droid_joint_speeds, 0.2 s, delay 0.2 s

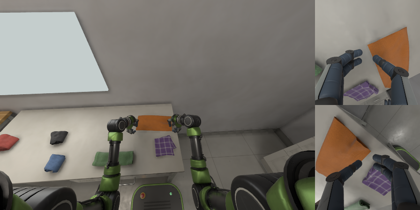R joints -1 -1 117 33 -75 142, 519 -137 871, 13 15 -98, -73 -66 -20, 25, tips 0 -22 145, 12 20 146, -12 20 146. L joints -3 -2 118 24 -69 152, 528 146 871, 17 -10 -98, 84 -51 20, 24, tips 0 21 145, 12 -20 146, -12 -20 146. Torso joints 597. Base. Head -3 49. Camera 111 -4 1600, 66 -3 -75, -5 -100 0

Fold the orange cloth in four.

[0.01, 0.16, -0.02, -0.01, -0.12, 0.07, 0.80, 0.000, 0.000, 0.000, 0.000, 0.000, 0.000, 0.000, 0.000, 0.000, 0.01, 0.16, -0.02, -0.01, -0.14, 0.05, 0.81, 0.000, 0.000, 0.000, 0.000, 0.000, 0.000, 0.000, 0.000, 0.000, 0.000, 0.000, 0.000, 0.00, 0.00, 0.00]
